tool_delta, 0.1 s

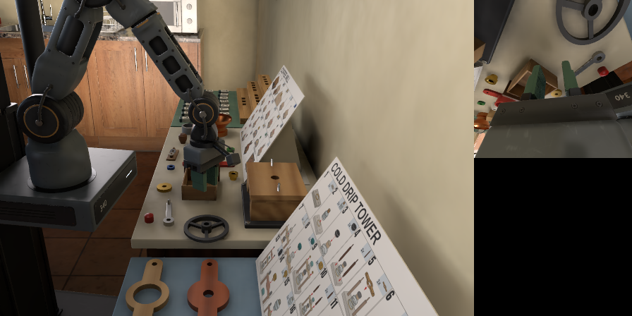R -65 465 886, 1 100 -1, -58 0 -82, 32. Base. Camera 547, 1 41 91, 100 -3 0

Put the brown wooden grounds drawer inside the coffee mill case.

R456448490500499539500 B500500500
